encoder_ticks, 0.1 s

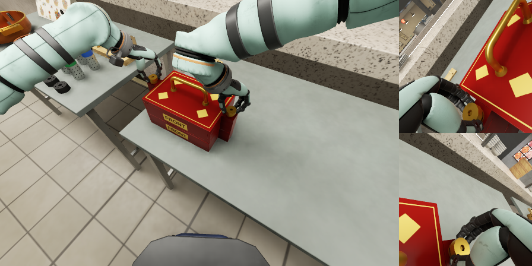R joints 136 29 -115 93 -106 109 -61, 509 -68 138, 0 0 -100, 21 -98 0, 21, tips 12 22 104, 21 55 105, 6 57 105. L joints 83 60 -53 82 111 -74 12, 645 182 138, 0 0 -100, -68 74 1, 22, tips 15 -22 104, 21 -57 106, 5 -57 105. Torso joints 154. Base. Camera 203 5 472, 56 3 -83, 4 -100 -1
3595,2383,735,3105,842,3293,1349,21,12,22,104,21,55,105,6,57,105,2995,2726,1441,2984,3309,1205,2182,22,15,-22,104,21,-57,106,5,-57,105,154,0,0,2048

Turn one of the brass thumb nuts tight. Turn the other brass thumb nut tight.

3559,2339,721,2950,937,3426,1449,6,15,35,101,20,49,103,5,50,103,3010,2635,1499,2775,3550,1001,1803,7,13,-35,101,19,-48,104,5,-51,104,154,0,0,2048
